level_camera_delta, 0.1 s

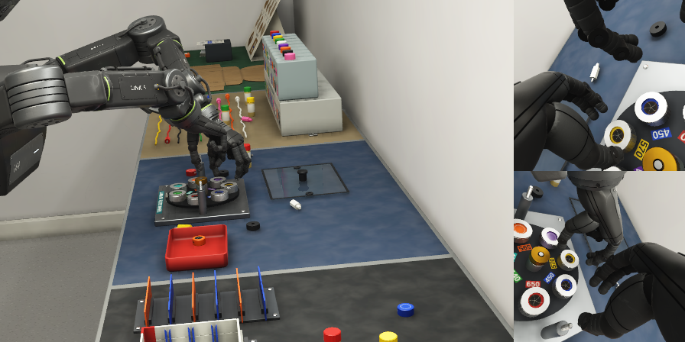R -136 490 1672, 0 100 0, 72 0 69, 30, tips 13 18 104, 20 61 106, 6 61 105, -9 34 56, -18 33 50. L -101 539 1759, -1 100 0, -90 -1 43, 40, tips 13 -13 105, 20 -65 105, 5 -66 105, -8 -34 55, -18 -33 50. Base. Camera 604, -2 29 96, 100 7 0

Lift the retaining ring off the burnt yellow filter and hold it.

R500500501500500500499t499500500i500500500r500500500l500500499 L500523500500499499499t500500500i500500500m500500500l500500500 B500500500
